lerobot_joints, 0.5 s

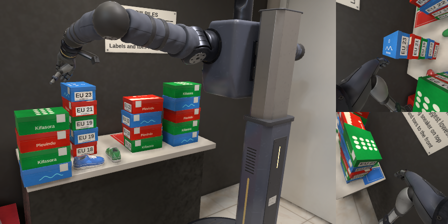R joints 75 82 -64 136 77 -67 22, 423 -267 365, 7 -11 -99, 85 53 0, 96, tips 15 -25 116, 21 118 116, 4 120 117, -12 119 113, -27 112 96. L joints 52 105 -58 107 86 -37 -35, 462 581 356, 27 50 -82, -84 53 5, 96, tips 15 25 115, 21 -119 116, 4 -119 117, -13 -120 114, -28 -113 95. Torso joints 656. Base. Camera -664 855 508, 78 -57 -23, -58 -81 4
{"right_j1.pos": 75.0, "right_j2.pos": 82.0, "right_j3.pos": -63.8, "right_j4.pos": 135.8, "right_j5.pos": 76.8, "right_j6.pos": -67.3, "right_j7.pos": 21.8, "right_grip.pos": 100, "right_thumb_x.pos": 14.6, "right_thumb_y.pos": -25.2, "right_thumb_z.pos": 115.6, "right_index_x.pos": 21.0, "right_index_y.pos": 118.4, "right_index_z.pos": 115.9, "right_middle_x.pos": 4.2, "right_middle_y.pos": 119.6, "right_middle_z.pos": 116.9, "right_ring_x.pos": -12.2, "right_ring_y.pos": 119.4, "right_ring_z.pos": 113.4, "right_little_x.pos": -27.2, "right_little_y.pos": 112.3, "right_little_z.pos": 96.4, "left_j1.pos": 51.9, "left_j2.pos": 105.4, "left_j3.pos": -58.0, "left_j4.pos": 106.6, "left_j5.pos": 85.7, "left_j6.pos": -36.9, "left_j7.pos": -35.1, "left_grip.pos": 100, "left_thumb_x.pos": 15.1, "left_thumb_y.pos": 24.8, "left_thumb_z.pos": 115.5, "left_index_x.pos": 20.9, "left_index_y.pos": -118.9, "left_index_z.pos": 115.6, "left_middle_x.pos": 4.2, "left_middle_y.pos": -119.4, "left_middle_z.pos": 117.0, "left_ring_x.pos": -12.9, "left_ring_y.pos": -120.1, "left_ring_z.pos": 113.6, "left_little_x.pos": -27.6, "left_little_y.pos": -113.5, "left_little_z.pos": 95.5, "t1.pos": 655.6, "forward.pos": 0.0, "left.pos": 0.0, "turn_left.pos": 0.0}

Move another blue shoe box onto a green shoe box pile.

{"right_j1.pos": 75.0, "right_j2.pos": 82.0, "right_j3.pos": -63.8, "right_j4.pos": 135.8, "right_j5.pos": 76.8, "right_j6.pos": -67.3, "right_j7.pos": 21.8, "right_grip.pos": 100, "right_thumb_x.pos": 14.6, "right_thumb_y.pos": -25.4, "right_thumb_z.pos": 115.5, "right_index_x.pos": 20.9, "right_index_y.pos": 118.5, "right_index_z.pos": 115.9, "right_middle_x.pos": 4.2, "right_middle_y.pos": 119.8, "right_middle_z.pos": 116.9, "right_ring_x.pos": -12.4, "right_ring_y.pos": 119.4, "right_ring_z.pos": 113.3, "right_little_x.pos": -27.8, "right_little_y.pos": 114.1, "right_little_z.pos": 94.3, "left_j1.pos": 55.7, "left_j2.pos": 91.2, "left_j3.pos": -49.4, "left_j4.pos": 99.0, "left_j5.pos": 97.8, "left_j6.pos": -49.2, "left_j7.pos": -61.8, "left_grip.pos": 100, "left_thumb_x.pos": 15.2, "left_thumb_y.pos": 24.9, "left_thumb_z.pos": 115.5, "left_index_x.pos": 21.0, "left_index_y.pos": -119.5, "left_index_z.pos": 115.0, "left_middle_x.pos": 4.3, "left_middle_y.pos": -119.5, "left_middle_z.pos": 117.0, "left_ring_x.pos": -12.9, "left_ring_y.pos": -120.1, "left_ring_z.pos": 113.6, "left_little_x.pos": -27.7, "left_little_y.pos": -116.2, "left_little_z.pos": 93.3, "t1.pos": 655.6, "forward.pos": 0.0, "left.pos": 0.0, "turn_left.pos": 0.0}
